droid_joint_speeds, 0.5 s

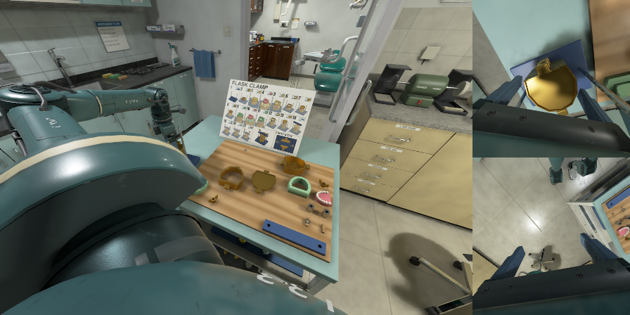R joints -20 138 36 111 -46 80 -139, 384 -244 325, 0 0 -100, 0 100 0, 110. L joints 73 107 -89 81 -82 76 -32, 234 678 94, 0 -1 -100, -9 -100 1, 110. Torso joints 438. Base. Head 50 40. Camera 83 65 515, 49 59 -65, 77 -64 0

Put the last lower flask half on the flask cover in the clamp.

[0.00, 0.00, 0.00, 0.00, 0.00, 0.00, 0.00, 0.00, 0.00, 0.07, 0.56, 0.02, -0.08, 0.56, 0.02, 0.00, 0.000, 0.000, 0.000, 0.000, 0.00, 0.00]
